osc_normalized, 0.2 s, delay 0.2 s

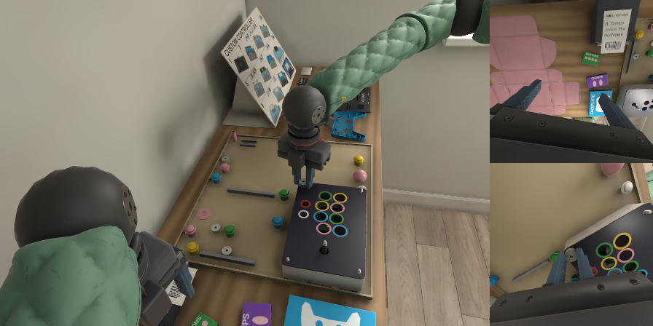R 758 -81 871, 0 0 -100, -100 5 0, 21. L 741 394 1043, 0 0 -100, 0 -100 0, 110. Base. Camera 514 461 1447, 46 -61 -65, -84 -52 -11

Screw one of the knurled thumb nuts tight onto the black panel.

[0.004, -0.002, -0.002, 0.002, 0.000, 0.381, 0.37, 0.000, 0.000, 0.000, 0.000, 0.000, 0.000, -1.00, 0.000, 0.000, 0.000]
